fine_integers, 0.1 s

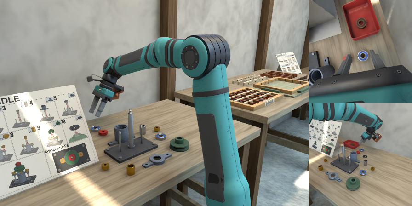R 743 167 91, -4 50 -87, 100 8 0, 55. Base. Camera -325 541 489, 80 -52 -31, -55 -84 0
74276,16742,9146,-18444,-19900,-4953,5505,0,0,0

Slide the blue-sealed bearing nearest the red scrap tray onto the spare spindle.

74440,16622,5610,-17869,-20320,-4784,5505,-5,8,0
